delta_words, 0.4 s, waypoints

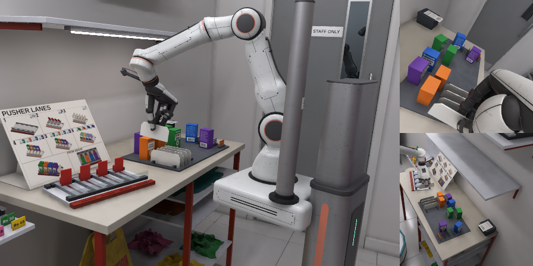R -170 323 1528, -10 99 -3, 60 8 80, 0, tips 21 57 176, 33 75 179, 9 77 177, -14 61 79, -31 60 72. Base. Camera 513, 1 22 98, 100 -5 0

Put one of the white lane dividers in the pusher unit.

R left 69 down 71 near 102 tipaway 3 cw 4 tipright 1t502517494i498490496m499493497r500500500l501500501 B500500500
